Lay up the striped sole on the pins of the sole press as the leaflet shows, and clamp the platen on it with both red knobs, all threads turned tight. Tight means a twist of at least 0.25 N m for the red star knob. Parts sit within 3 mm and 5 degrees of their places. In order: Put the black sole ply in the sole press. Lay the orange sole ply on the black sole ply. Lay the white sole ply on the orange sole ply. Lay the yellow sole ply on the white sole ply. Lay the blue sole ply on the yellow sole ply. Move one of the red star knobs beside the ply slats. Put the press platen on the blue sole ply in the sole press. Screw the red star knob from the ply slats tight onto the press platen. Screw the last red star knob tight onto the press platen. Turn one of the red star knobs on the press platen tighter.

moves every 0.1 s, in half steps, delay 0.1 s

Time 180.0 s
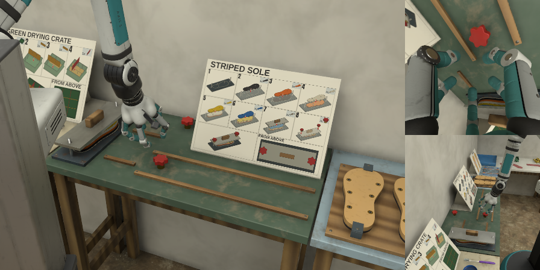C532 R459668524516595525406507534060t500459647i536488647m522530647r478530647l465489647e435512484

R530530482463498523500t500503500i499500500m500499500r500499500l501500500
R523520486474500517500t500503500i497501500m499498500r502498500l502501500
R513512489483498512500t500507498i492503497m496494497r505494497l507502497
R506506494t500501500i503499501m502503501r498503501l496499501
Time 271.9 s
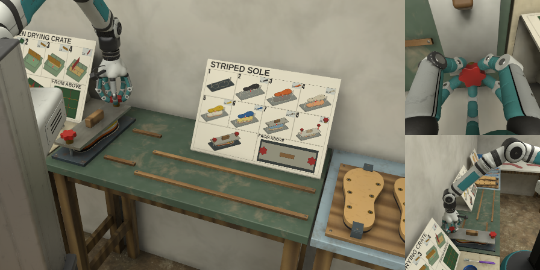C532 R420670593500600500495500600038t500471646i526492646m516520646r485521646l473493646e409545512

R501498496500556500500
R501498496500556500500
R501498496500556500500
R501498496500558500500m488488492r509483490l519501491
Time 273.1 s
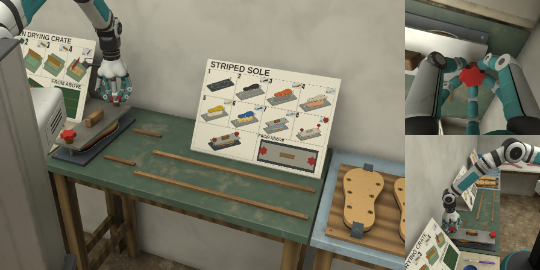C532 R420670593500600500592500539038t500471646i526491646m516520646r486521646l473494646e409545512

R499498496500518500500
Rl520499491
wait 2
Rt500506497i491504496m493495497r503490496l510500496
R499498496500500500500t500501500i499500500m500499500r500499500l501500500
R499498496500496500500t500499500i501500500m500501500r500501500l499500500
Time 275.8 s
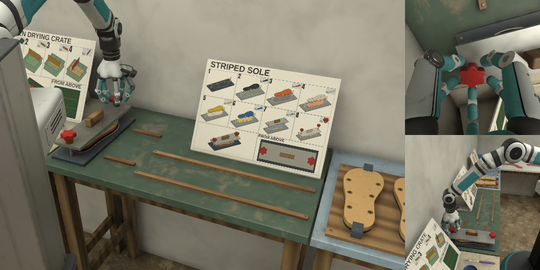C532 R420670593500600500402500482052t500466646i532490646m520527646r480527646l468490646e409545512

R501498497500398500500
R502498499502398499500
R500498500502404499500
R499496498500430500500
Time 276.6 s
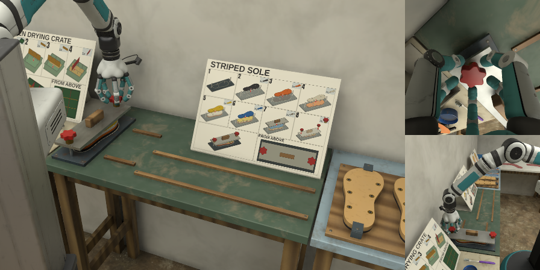C532 R420670593500600500465500406052t500466646i532490646m520527646r480527646l468490646e409545512

Rt500501500i499500500m499500500r501499500l501500500
Rt500505500i496501500m497497500r502496500l504501500
R499498498500504500500
R499498498500508500500t500505500i496501500m498497500r503496500l504501500
R501498497500516500500t500505500i495502500m498497500r503497500l504501500
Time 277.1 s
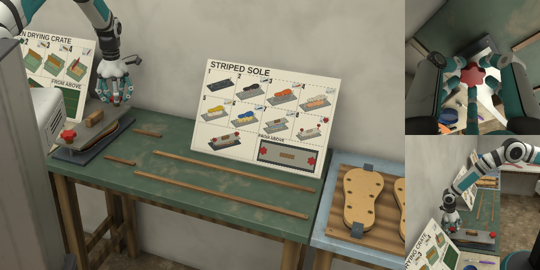C532 R420670593500600500462500407044t500470647i529491646m518525646r482524646l471491646e409545512

R501498497500526500500t500499500m498497500r503497500l504501500
R501498497500542500500t500499500i495502500m498497500r499500500l500499500
R501498497500556500500t500502499i498501499m499500500r500497499l502500499
R502498499500562500500t500508497i492503496m495494497r505492496l509502496
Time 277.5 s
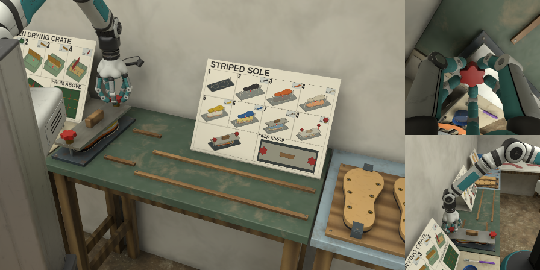C532 R420670593500600499437500422042t500470647i526491647m517522647r484524647l471491647e409545512

R500500500502564499500t500513495i486506492m491489493r509486493l516505493
R500498500502564499500t500514494i482507490m489486491r511482490l519506491
R499498498500564500500i483507491
R501498497500564500500
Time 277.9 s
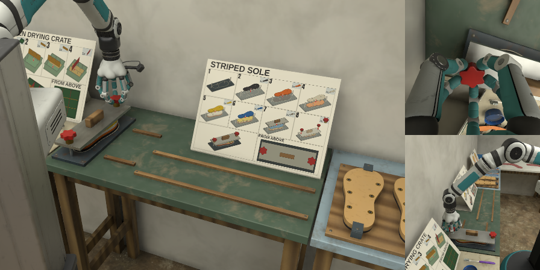C532 R420670593500600500409500460038t500474646i524490646m517521646r486524646l473492646e409545512

R501496497500564500500m488488492r508481491
R501496497500564500500i484509491l518503492
R501498497500562500500
R501498497500548500500i484510491m485490492r505480491l518502492
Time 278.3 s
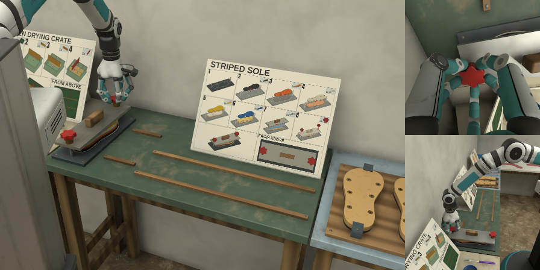C532 R420670593500600500400500508039t500474646i523487646m520518645r489526646l473495646e409545512

R501496497500532500500i485513491m483491492l518499492
R499496498500526500500i487516491m481493492r501477491l518496492
R499496498500524500500
R499496498500524500500i488518492m478495492r502477491l518495493
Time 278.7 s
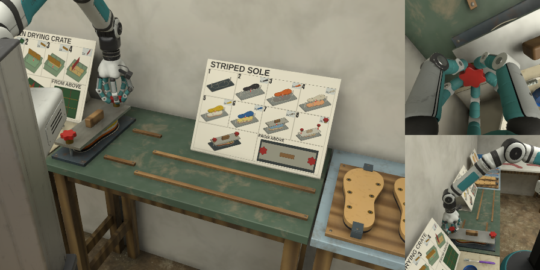C532 R420670593500600500403500523039t500474646i522486645m522518645r485523646l475495645e409545512

R499496498500526500500i489519492m477495492r507480491
R499498498500494500500i489520492m475496492l517494494
hold
Rt501511495r507481491l517494493
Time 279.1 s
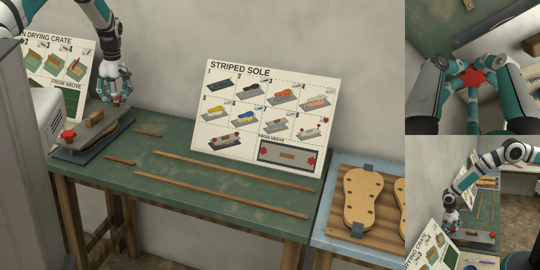C532 R420670593500600500402500522039t500475646i522488646m521519646r483523646l475493646e409545512

hold
Rt501511495i490519492r510482490
Rt500506497i494510496m487497496r506490495l509499496
Rt500501500i499501500m499500500r501499500l501500500
R497498499500506500500t500499500i501500500m500501500r499500500l499500500
R497498499500506500500r499500500
R497490497504504499500t500499500i501501500m499501500r499500500l499499500
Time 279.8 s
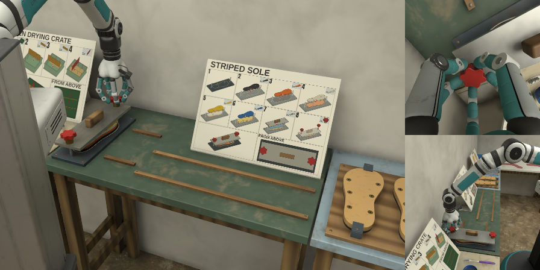C532 R420670593500600499403500524042t500473646i523486646m524519646r482524647l473493646e409545512

R498470494508500499500i501501500m499502500r499501500
R496454487516496499500t500496500i504501500m501505500r497503500l496498500
R491452473528496497500t500492499i510501500m501508500r496505500l493497500
R487458462536498494500t500493500i509501500m500507500r497504500l494497500
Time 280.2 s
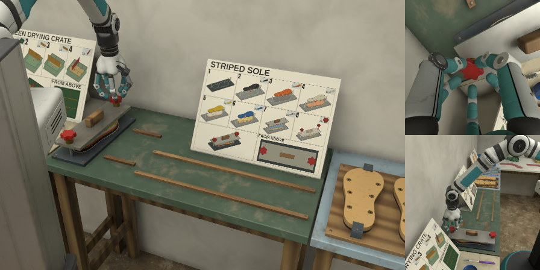C532 R419662590502599516403498522052t500467646i529487646m524525646r479527647l468491646e408532508

R485462456540496493500i506501500m498504500
R482472453544492494500i503501500m498502500
R483478449550490492500
R478478434550482485500i501501500
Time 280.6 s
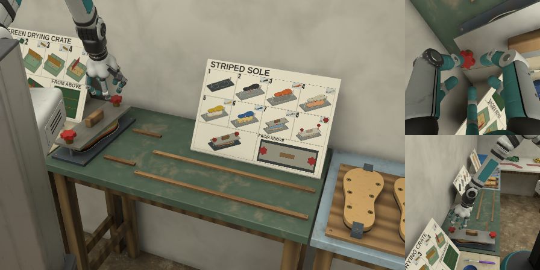C532 R416656582505590544401498517056t500464646i534488646m522529646r478529647l466489646e405515498

R471474419547474482500
R466478412531468479500
R466486412512462473500
R466496410501452466500
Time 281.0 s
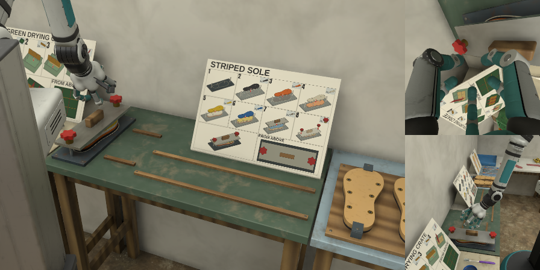C532 R408651562505576565402515490056t500464646i534489646m521529646r478529647l466489646e402507491

R463506403497444459500
R466514410488442460500
R471516427480446465500
R477518444467448471500
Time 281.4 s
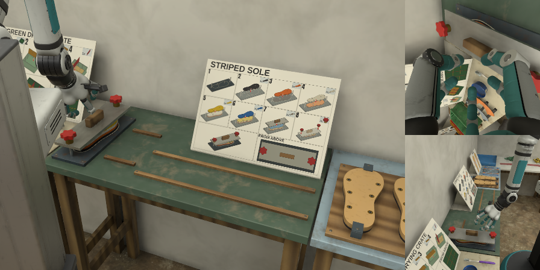C532 R401654546502580560419536454056t500464646i534489646m521529646r478529647l466489646e399504488

R481520451456450475500
R484518459451454479500
R486516465451458485500
R487514468452458489500
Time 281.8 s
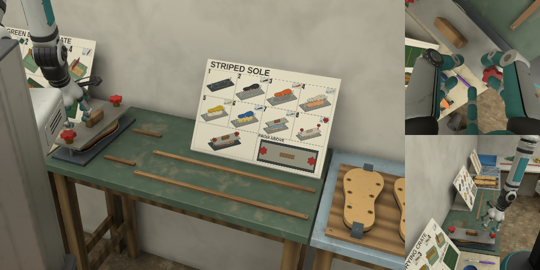C532 R397659536500595530447525419056t500464646i534489646m521529646r478529647l466489646e397502486

R490512470455460492500
R490510476463468496500
R492506484472476499500
R497504491483486499500
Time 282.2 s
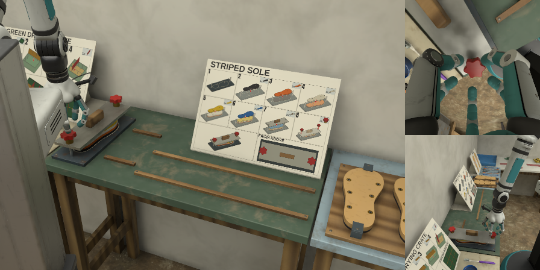C532 R395661530500600503470503405056t500464646i534489646m521529646r478529647l466489646e396505489

hold
hold
R504514499
R504532499501502502500
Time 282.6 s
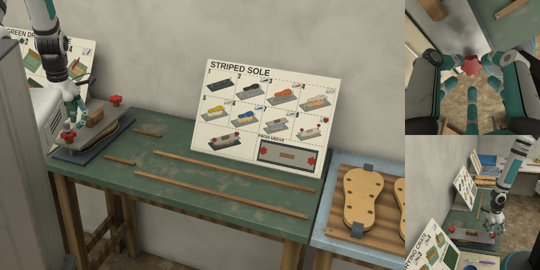C532 R395663530500600500472500404056t500464646i534489646m521529646r478529647l466489646e396506490

R502538499
R502530499
R501516497
hold
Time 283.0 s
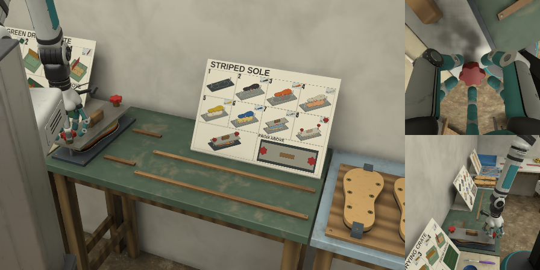C532 R395670530500600500471500404056t500464646i534489646m521529646r478529647l466489646e396511495

hold
Rt500501500i499500500m499500500r502498499
R502498499500502500500t500505500i496501500m497497500r504496499l503501500
R502498499500504500500
R501498497500508500500t500505500i496502500r503497500l503501500
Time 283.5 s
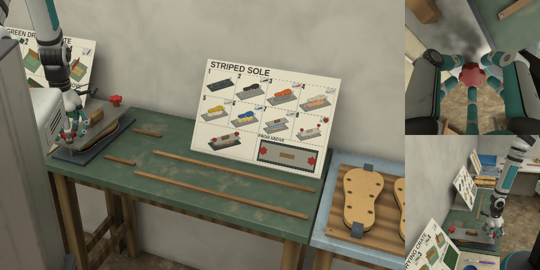C532 R395669530500600500470500405050t500467646i532489646m520527646r481527646l467490646e396511495

R501498497502516499500t500505500i496502500m498497500r502497500l503501500
R501498497502526499500i496502500m498497500r502497500l503501500
R501498497500542500500t500499500i496501500m498497500r502496500l503501500
R501500497498556501500i496501500m498497500r499500500l501500500
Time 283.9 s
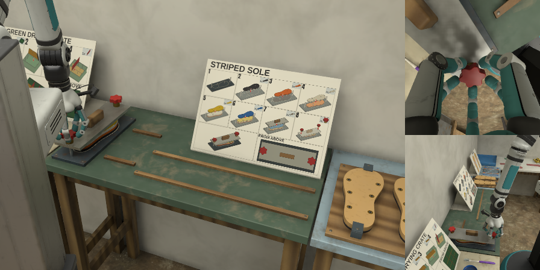C532 R395669530500600501456501410043t500471647i528491646m518524646r483524646l470491646e396511495

R502500499501564502500t500499500i496501500m498497500l499499500
R502498499501564502500i498501500m498497500
R502498499500564500500t500503499i497502499m498498499r502495499l503501499
R502498499500564500500t500508497i490504495m493493495r507489495l511503496
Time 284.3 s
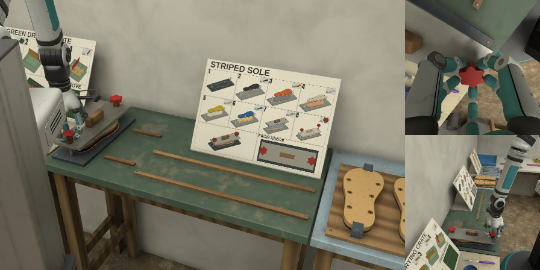C532 R395669530499600500420500440044t500470647i525491647m518522647r482525647l469490646e396511495

R500498500500564500500t500512495i484506492m488488492r511484492l517505493
R500498500500564500500t500511495i483507491m487487491r512483491l516505493
R502498499500564500500
R502498499500564500500i484508491
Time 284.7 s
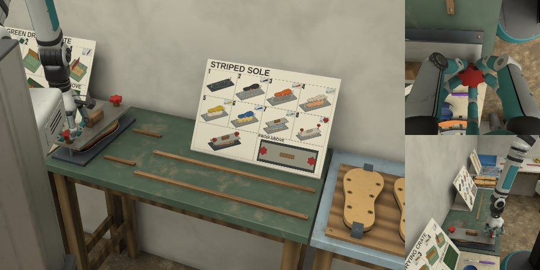C532 R395670530500600500401500489039t500473645i524490646m519520646r484524646l473492645e396511495

R502498499500566500500
R503498501500566500500m485488491r510483491
R503498501500566500500
R503498501500562500500i484509491m485489492l514502494
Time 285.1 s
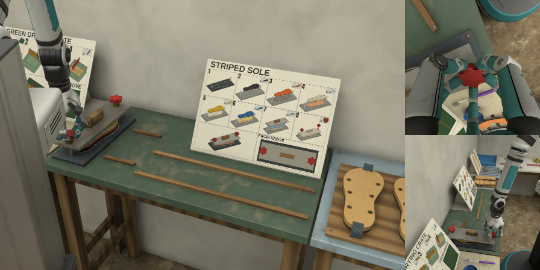C532 R395670530500600500405500531039t500474645i524490646m519519646r484524646l473493645e396511495

R503498501500546500500
R503498501500532500500
R504498501502524499500
R504498501502522499500i485510491m484490492
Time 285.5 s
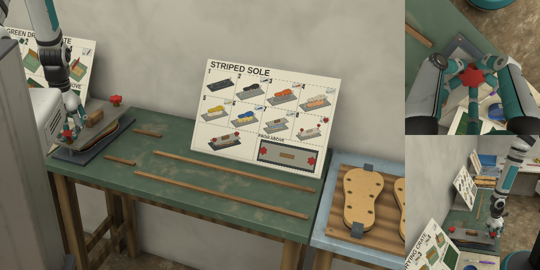C532 R395670530500600500419500559039t500474645i524490646m520519646r485524646l474492645e396511495

R504498501500522500500
R504498501500522500500
R504498501500522500500
R504498501500522500500
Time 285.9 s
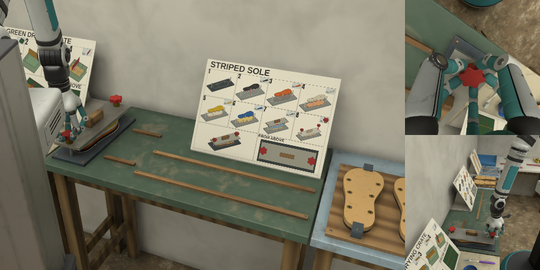C532 R394670530500600500429500571039t500474645i524490646m519519646r485524646l474492645e396511495

R504498501500522500500i484511491m483490492r509482491l514501494
R504498501500522500500
R504498501500524500500
R504498501500524500500
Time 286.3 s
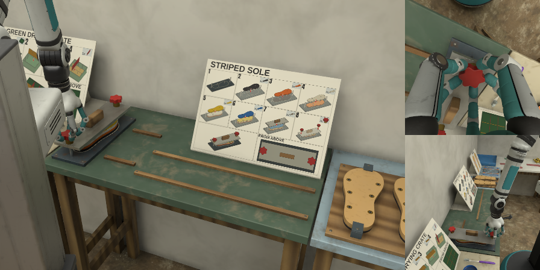C532 R394670530500600500443500582039t500474645i524491646m519520646r484524646l474492645e396511495

R504498501502522499500
R504498501502522499500i485512491m483491492
R504498501500522500500
R506498500500522500500
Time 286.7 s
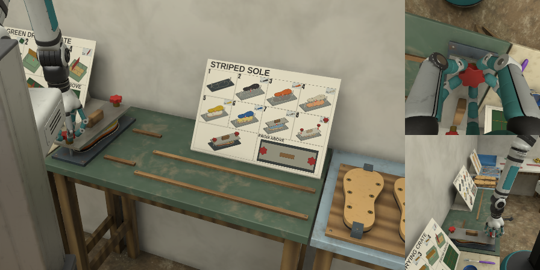C532 R394670530500600500455500589039t500474645i524491646m519520646r484524646l474492645e395511495

R506498500500522500500
R506498500500526500500
R506498500500542500500
R506498500500554500500
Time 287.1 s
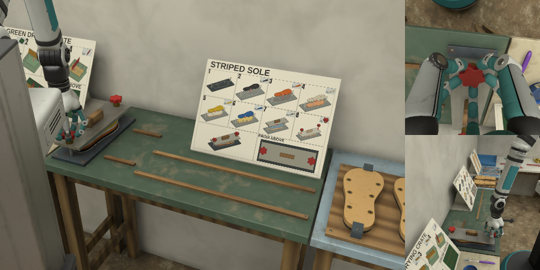C532 R394670530500600500472500596039t500474645i524491646m519520646r484524646l474492645e396511495

R506498500500546500500
R506498498500532500500t501509496m482491492l514501494
R506498498500526500500
R506498498500524500500
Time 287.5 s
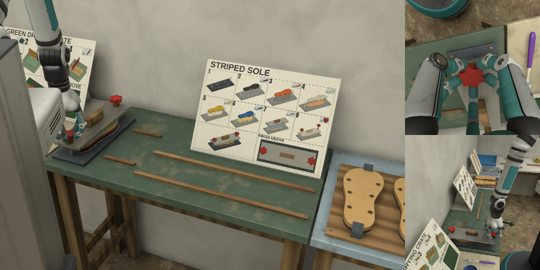C532 R394670530500600500503500600039t500474645i525491646m519520646r485524646l474492645e396511495

R506498498500524500500
R506498498500526500500
R506498498500542500500t501509496i486514491m479492491r507481491l515499494
R506498498500556500500
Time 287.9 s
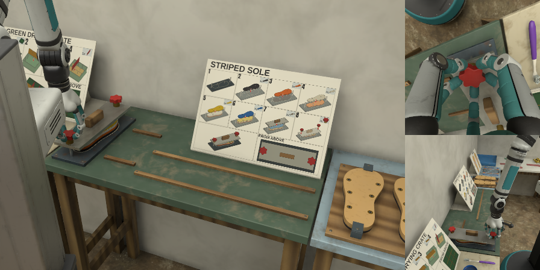C532 R394670530500600500519500598040t500473645i524489646m522518646r487525646l474494645e396511495

R502498499500488500500t501509496i486518491m475495491r504480492l515495494
Rt501510496i487520491r502479492l516492494
hold
Rt501509496m477494491r508482491
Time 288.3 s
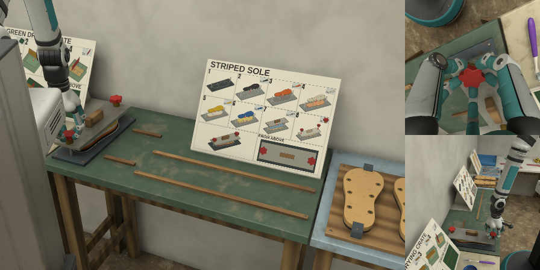C532 R394670530500600500517500598039t500473646i523489646m520519646r484524646l473492645e395511495

Rt501509496
R502498499500500500500t501510496i488517491l517496493
Rt501510496
Rt501510496
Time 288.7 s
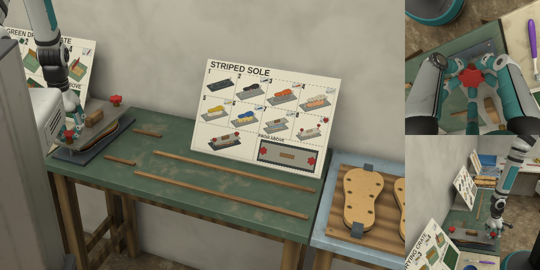C532 R394670530500600500516500599039t500473646i523490646m519519646r483524646l473492645e395511495

R504498499t501509496m478494491l518496493
R501498497500500500500t501509496
Rt501509496l518495493
Rt501509496
Rt501509496i489516492r510482491
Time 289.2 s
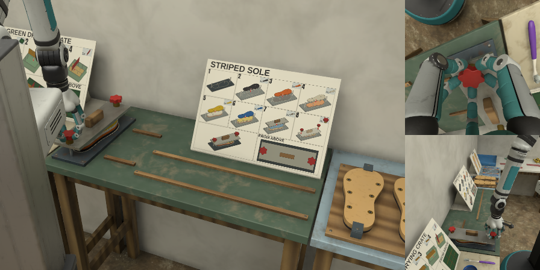C532 R394670530501600500514500599039t500473646i523490646m519520646r482524647l472492646e395511495

Rt501508496i488511493m483491492r509484492l516500493
R504498499501506502500t501504498i495505497m493496497r504492497l508499497
R506498498501510502500t500499500i501500500m500501500r500500501l500499500
R506500498501512502500r499500500l500499500
R506498498m499502500r499500500l499499500
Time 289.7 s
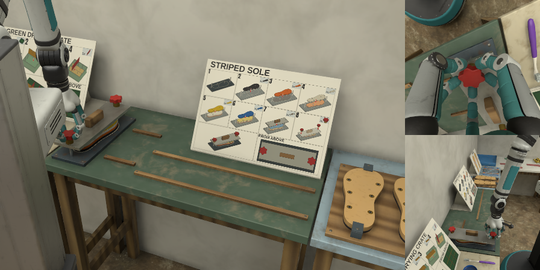C532 R394670530500600500520500598043t500472646i524488646m522520646r482525647l471492646e395511495

R504484499t500499500i501501500r499500500l499499500
R504462499500498500500t500498500i501501500m498502500r499502500l498499500
R506442498t500494500i506500499m501506499r497504499l494498500
R507432496t500490501i511499500m503509500r495507500l491497501
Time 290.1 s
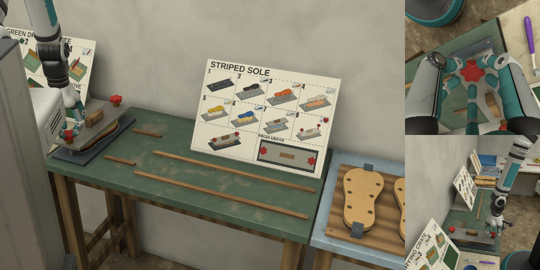C532 R395663530500600501519499598047t500469646i526489646m521523646r481526647l469491646e396506490

R513424494t500488501i514498501m505511501r494509500l489496501
R522414490t500489501i513497501m505511501r494509500l489496501
R526412489t500493500l493497500
R526418489l497499500
